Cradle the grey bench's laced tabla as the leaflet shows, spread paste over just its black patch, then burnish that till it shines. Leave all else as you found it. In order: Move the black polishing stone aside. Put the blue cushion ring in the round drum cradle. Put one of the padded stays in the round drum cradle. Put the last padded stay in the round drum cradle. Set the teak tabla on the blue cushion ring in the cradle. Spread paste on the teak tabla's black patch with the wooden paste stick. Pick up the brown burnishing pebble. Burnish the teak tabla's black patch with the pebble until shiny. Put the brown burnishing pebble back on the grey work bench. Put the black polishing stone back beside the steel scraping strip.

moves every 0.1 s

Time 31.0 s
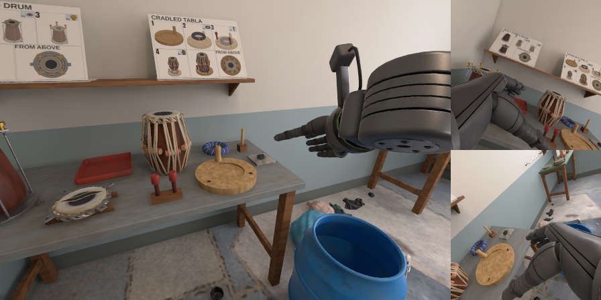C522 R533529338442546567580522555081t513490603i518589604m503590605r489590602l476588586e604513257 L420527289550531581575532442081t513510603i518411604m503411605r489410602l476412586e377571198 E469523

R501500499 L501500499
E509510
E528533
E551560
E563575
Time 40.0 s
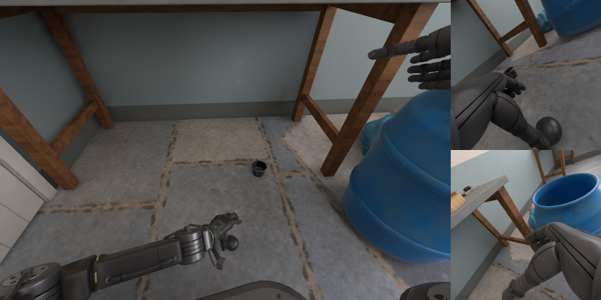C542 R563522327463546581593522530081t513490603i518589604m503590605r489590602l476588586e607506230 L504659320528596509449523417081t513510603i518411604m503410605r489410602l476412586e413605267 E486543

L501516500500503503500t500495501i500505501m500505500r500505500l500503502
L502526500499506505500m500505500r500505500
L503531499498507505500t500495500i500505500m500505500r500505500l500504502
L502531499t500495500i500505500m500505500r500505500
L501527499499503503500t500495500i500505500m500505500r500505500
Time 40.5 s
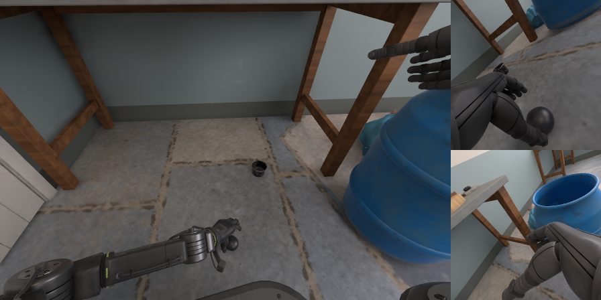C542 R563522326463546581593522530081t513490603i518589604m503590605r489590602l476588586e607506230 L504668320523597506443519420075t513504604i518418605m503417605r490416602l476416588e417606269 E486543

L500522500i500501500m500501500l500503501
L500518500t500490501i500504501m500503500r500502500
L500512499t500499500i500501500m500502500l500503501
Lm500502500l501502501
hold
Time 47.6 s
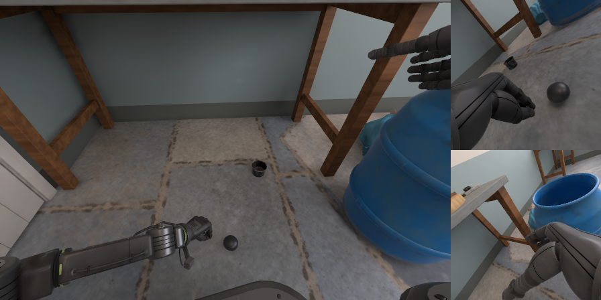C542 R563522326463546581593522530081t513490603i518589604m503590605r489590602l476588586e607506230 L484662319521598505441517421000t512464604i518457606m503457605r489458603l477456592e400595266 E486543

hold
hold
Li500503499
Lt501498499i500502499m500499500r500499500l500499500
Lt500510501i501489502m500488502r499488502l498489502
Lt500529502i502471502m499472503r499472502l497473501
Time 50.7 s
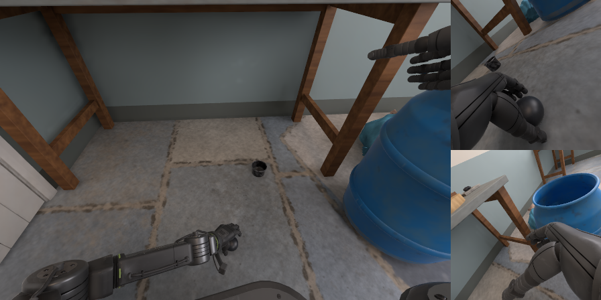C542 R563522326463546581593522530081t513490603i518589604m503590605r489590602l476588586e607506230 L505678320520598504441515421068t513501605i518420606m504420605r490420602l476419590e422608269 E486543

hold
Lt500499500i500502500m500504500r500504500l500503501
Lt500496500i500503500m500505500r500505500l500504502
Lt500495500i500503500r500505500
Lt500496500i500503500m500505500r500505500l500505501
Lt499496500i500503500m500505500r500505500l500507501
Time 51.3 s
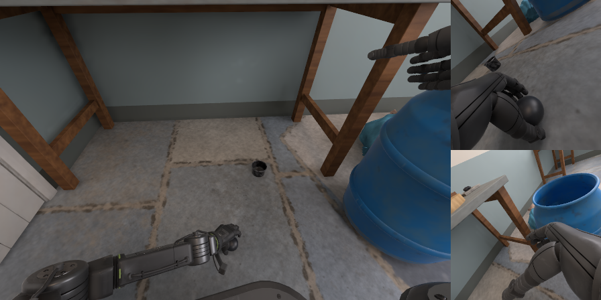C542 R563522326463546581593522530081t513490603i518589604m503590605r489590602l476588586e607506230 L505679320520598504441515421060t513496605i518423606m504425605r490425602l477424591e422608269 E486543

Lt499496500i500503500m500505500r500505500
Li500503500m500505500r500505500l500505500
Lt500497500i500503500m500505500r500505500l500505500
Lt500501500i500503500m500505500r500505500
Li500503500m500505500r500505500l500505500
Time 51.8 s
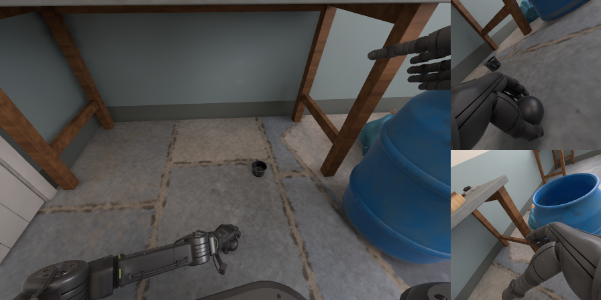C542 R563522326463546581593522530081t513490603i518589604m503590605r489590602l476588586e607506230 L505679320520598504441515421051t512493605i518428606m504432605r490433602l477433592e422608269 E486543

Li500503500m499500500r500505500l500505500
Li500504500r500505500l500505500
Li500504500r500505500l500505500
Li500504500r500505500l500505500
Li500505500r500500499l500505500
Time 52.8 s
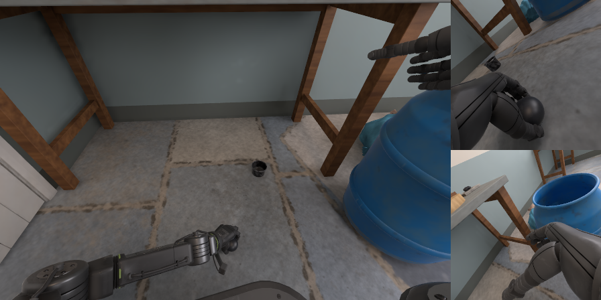C542 R563522326463546581593522530081t513490603i518589604m503590605r489590602l476588586e607506230 L505679320520598504441515421046t513493605i518436605m503434605r490439602l476441592e422608269 E486543

L500499500m500506499
Lt501475496i499516497m500509499l500502500
Lt501476495i499517496m500510498l500504500
Lt500477496i499517497m500510498
Lt500483498i499513498m500507499
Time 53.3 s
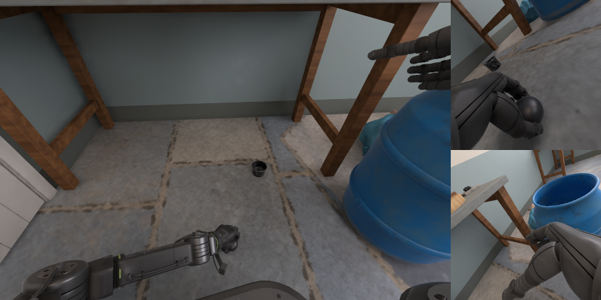C542 R563522326463546581593522530081t513490603i518589604m503590605r489590602l476588586e607506230 L505679320520598504441515421042t513491605i518437605m503435605r489439602l477441592e422608269 E486543

hold
hold
Li500511498
L500498500
hold
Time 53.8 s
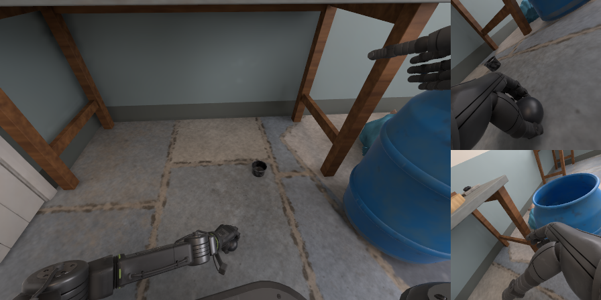C542 R563522326463546581593522530081t513490603i518589604m503590605r489590602l476588586e607506230 L505678320520598504441515421040t513490605i518438606m503437606r489440602l477442592e422608269 E486543

hold
hold
L500492500
L500485500
L499474500
L495467500t499481497i499511498m501508498l500502500
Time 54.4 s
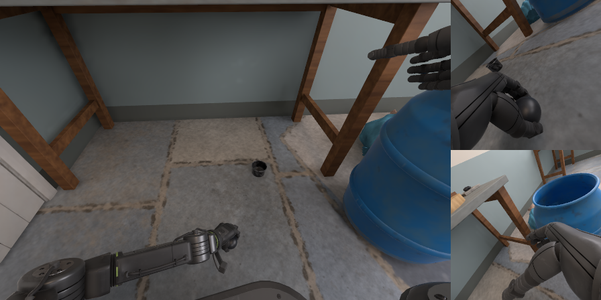C542 R563522326463546581593522530081t513490603i518589604m503590605r489590602l476588586e607506230 L505674320520598504441515421039t513490605i518440606m503437606r489440602l477442592e420606270 E486543

L480467500t499479496i499512497r501503500
L461473500t500476495i499513497m500509498
L446483499t501474494i499514496m500510497r501504499e455473493
L438492498r501505499
L435497499
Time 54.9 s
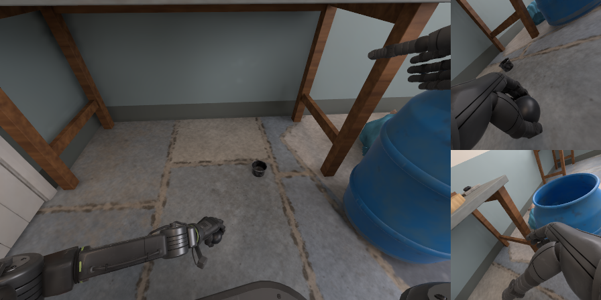C542 R563522326463546581593522530081t513490603i518589604m503590605r489590602l476588586e607506230 L489664320520598504441516421038t513490604i518440605m503437606r489439602l477444592e404597268 E486543

L434498499
L434498499
L434499498
L434499498
L435499499
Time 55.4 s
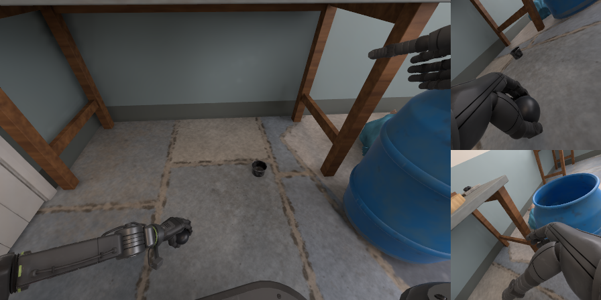C542 R563522326463546581593522530081t513490603i518589604m503590605r489590602l476588586e608506230 L461663319521598504441516421038t513490604i518441605m503437605r489439602l477444592e389584260 E486543

L435498499
L435499499
L437501499
L441506499
L455517500
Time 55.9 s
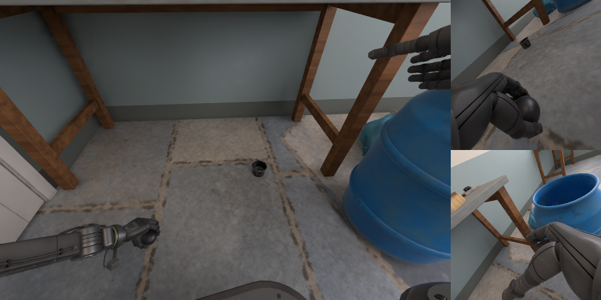C542 R563522326463546581593522530081t513490603i518589604m503590605r489590602l476588586e608506230 L434664318521598504441516421038t513490604i518441605m503437605r489439602l477444592e382570259 E486543

L470527500
L485531499
L493528499
L498522499
L500516500
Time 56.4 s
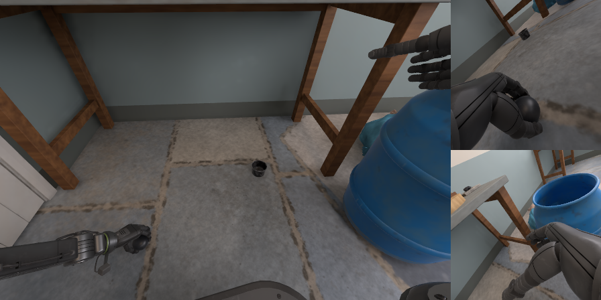C542 R563522326463546581593522530081t513490603i518589604m503590605r489590602l476588586e608506230 L426676318521598504441516421038t513490604i518441605m503437605r489439602l477444592e386576261 E486543

L501509500
Lt499474495
hold
hold
L500500500
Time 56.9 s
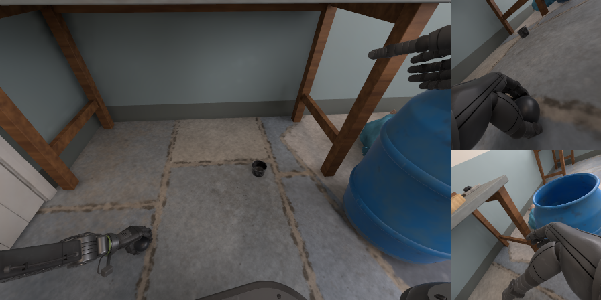C542 R563522326463546581593522530081t513490603i518589604m503590605r489590602l476588586e608506230 L426678318521598504441515421038t512490604i518441605m503437605r489439602l477444592e387578262 E486543

L500502500
L500503500
L500503500t500480497i499510498m501508498r501504499
Lt500493499i500503499m500503499r500501500
Lt500501500i500499500m500499500r500499500l500499500
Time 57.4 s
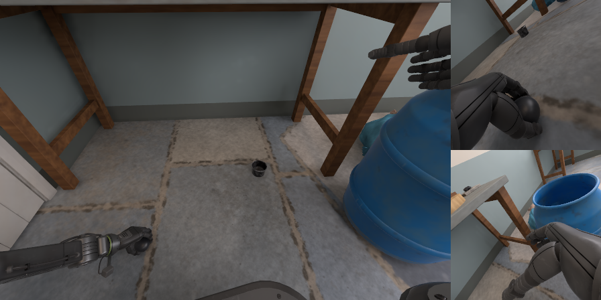C542 R563522326463546581593522530081t513490603i518589604m503590605r489590602l476588586e608506230 L426679318521598504441516421039t512490604i518440605m503437605r490439602l477444592e387579262 E486543

Lt500501500i500499500m500498500r500498500l500498500
Lt500501500i500498500m500498500r500498500l500497500
Lt500502500i500498500m500497500r500497500l500497500
Lt500505500i500493500m500494500r500493500l500493500
Lt500510500i499484500m500490500r500488500l500484500
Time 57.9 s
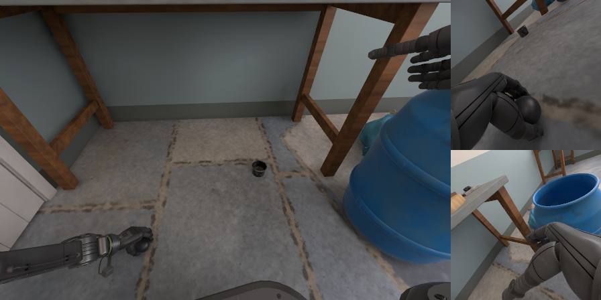C542 R563522326463546581593522530081t513490603i518589604m503590605r489590602l476588586e608506230 L426679318521598504441515421047t513494604i518436606m503433606r489435602l477439592e387579262 E486543

Lt500512500i499484500m500488500r500487500l499481498
Lt500507500i499489500r500489500l500486497
Lt500500499i500497500
Lt500497500
Lt500496500l500497499
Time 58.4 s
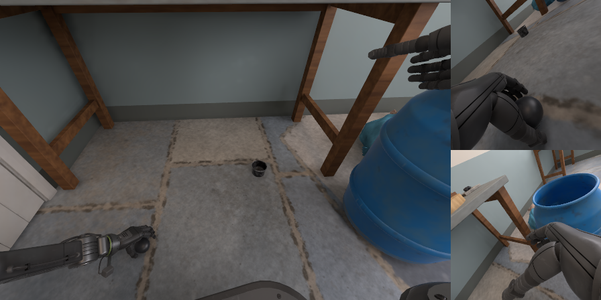C542 R563522326463546581593522530081t513490603i518589604m503590605r489590602l476588586e608506230 L426679318520598504441515421068t513502604i518421606m503421606r489421603l477423591e387579262 E486543

hold
L500498500t500502501i500497500m500497500r500497500l500495498
L500490500t500508500i500491499m500491500r500492500l500493497
L500480500t500510499i500490499m500490500l500493497
L500468500r500493500l499494497
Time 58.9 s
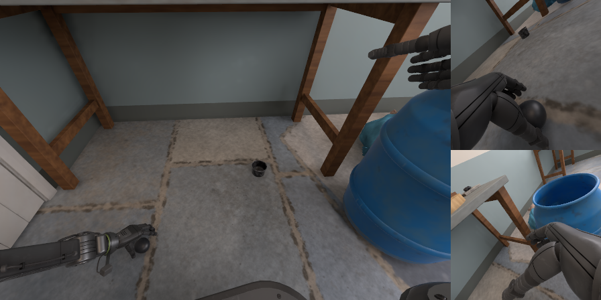C542 R563522326463546581593522530081t513490603i518589604m503590605r489590602l476588586e608506230 L426675318520598504441515421081t512508604i518412605m503412606r489413603l477415587e386577261 E486543

L500460500r500496499
L500461500l500498499
L500469499
L500481499
hold
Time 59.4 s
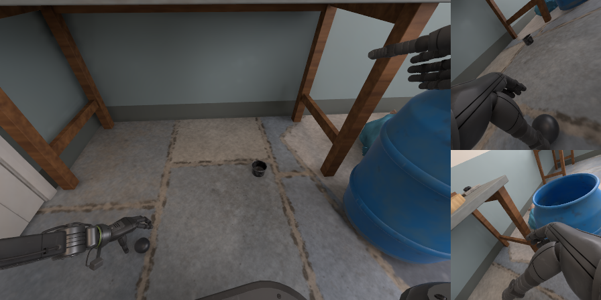C542 R563522326463546581593522530081t513490603i518589604m503590605r489590602l476588586e607506230 L426662318520598504441515421081t512511603i518413605m503411606r489410602l477412586e381565259 E486543

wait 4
L500500500
hold
hold
hold
L502499502500499499500
L504498505500497498500
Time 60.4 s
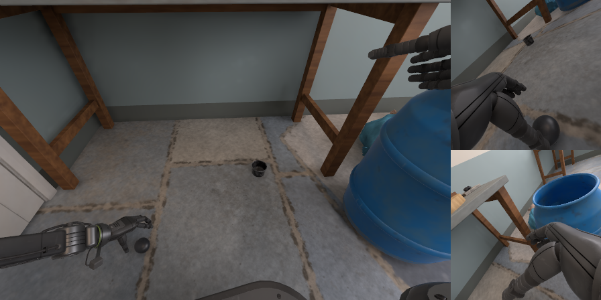C542 R563522326463546581593522530081t513490603i518589604m503590605r489590602l476588586e608506230 L427662319521598504441516421081t512511603i518413605m503411606r489410602l477412586e381565259 E486543

L507496510501494496500
L509493514501490495500
L510490518501487493500
L509486521501484491500
L507483523501482489500
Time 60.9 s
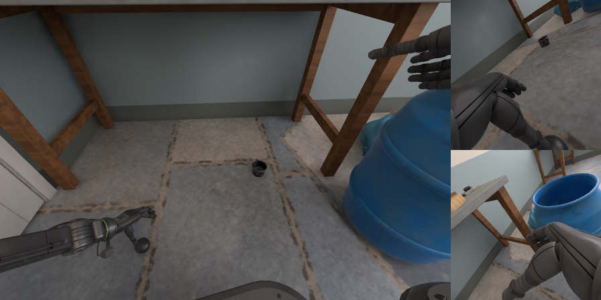C542 R563522326463546581593522530081t513490603i518589604m503590605r489590602l476588586e608506230 L431658326529595509457521412081t512511603i518413605m503411606r489410602l477412586e381569257 E486543

L502480524500480488500
L496477525499478487500
L489475524497476486500e497520478
L480472521496475485500e497521474
L472469517495475485500e496519471
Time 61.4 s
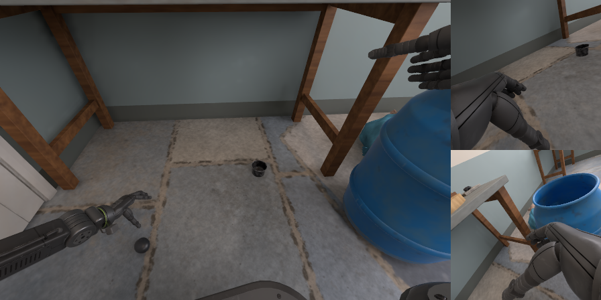C542 R563522326463546581593522530081t513490603i518589604m503590605r489590602l476588586e608506230 L427648336543588518494522403081t512511603i518413605m503411606r489410602l477412586e380577248 E486543

L464467512494476484500e496516469
L458464507494477484500e496513468
L453461501494479483500e496510467
L450458496495480483500e496507466
L449455491496483484500e495502466
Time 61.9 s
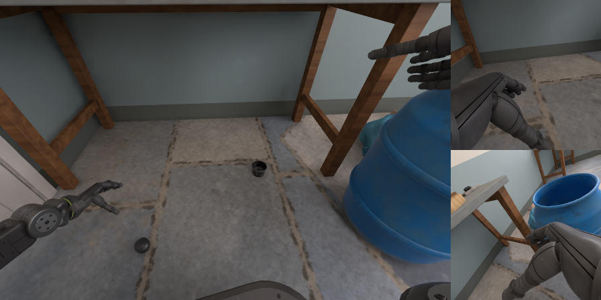C542 R563522327463546581593522530081t513490603i518589604m503590605r489590602l476588586e608506230 L409631338557578526530509405081t512511603i518413605m503411606r489410602l477412586e378583234 E486543

L450452486497486485500e496500468
L452449483498489486500e496496469
L456447480499492487500e496493471
L462446478500494489500e496491473
L468446477501497491500e497490476
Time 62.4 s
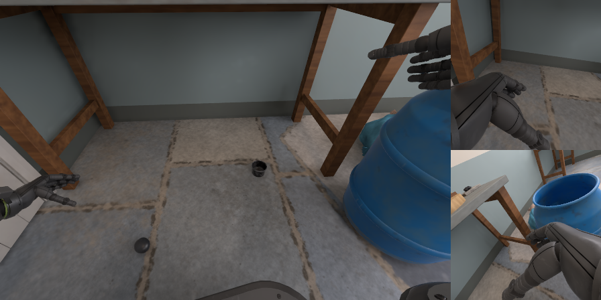C542 R563522327463546581593522530081t513490603i518589604m503590605r489590602l476588586e608506230 L391612331566567533544500410081t512511603i518413605m503411606r489410602l477412586e376580221 E486543

L474446477502499492500e497489479
L479449478503500493500e498490482
L484453480503501495500e498490485
L489458482503502496500
L493464485503503497500
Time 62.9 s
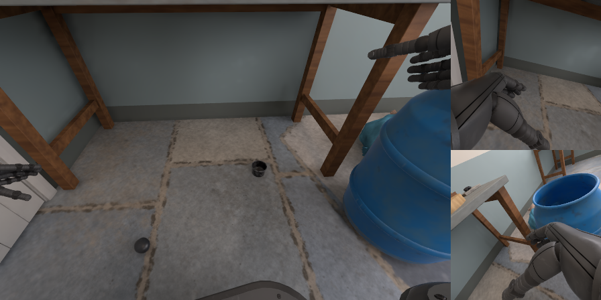C542 R563522327463546581593522530081t513490603i518589604m503590605r489590602l476588586e608506230 L382590322572560535544499410081t512511603i518413605m503411606r489410602l477412586e375575212 E486543

L496471487502503498500
L498478490
L499486494501502499500
hold
hold
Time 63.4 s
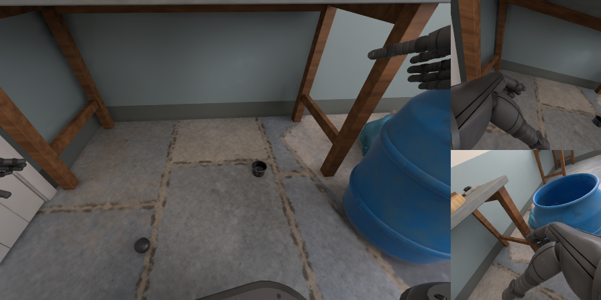C542 R563522327463546581593522530081t513490603i518589604m503590605r489590602l476588586e608506230 L381582318575557534541500409081t512511603i518413605m503411606r489410602l477412586e374573210 E486543

hold
hold
R501498499 L500497499
R501495499e500495501 L500494499e500494499
R501491499e500490501 L501490499e500489499
R500487500e500485501 L501487499e500485500
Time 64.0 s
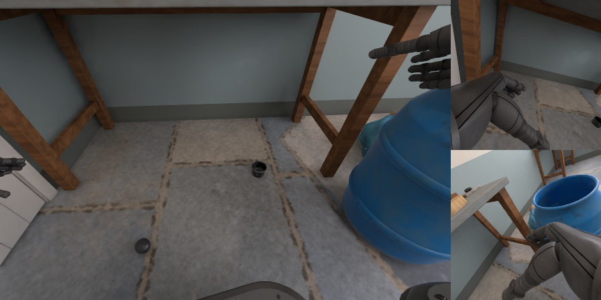C542 R563522326463546581593521530081t513490603i518589604m503590605r489590602l476588586e608507230 L381581318575557534541500409081t512511603i518413605m503411606r489410602l477412586e374574210 E486543

R500484500e500482501 L501483500e500483500
R500480500e500478501 L500479500e500479500
R501476499e500475501 L500475499e500476500
R501472499e500473501 L500472499e500473500
R501469499e499472501 L501469499e499471500
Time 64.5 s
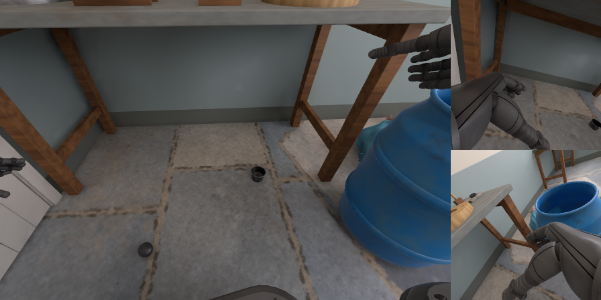C542 R563521327463546581593522530081t513490603i518589604m503590605r489590602l476588586e608507230 L381581318575557534541500409081t512511603i518413605m503411606r489410602l477412586e374574210 E486543

R501468500e499472501 L501468500e499471501
R501471500e499472501 L501470500e499472501
R501472499e499473501 L500471499e500473501
R500474499e500473501 L500473499e500474500
R500474499e500473501 L500473499e500474500
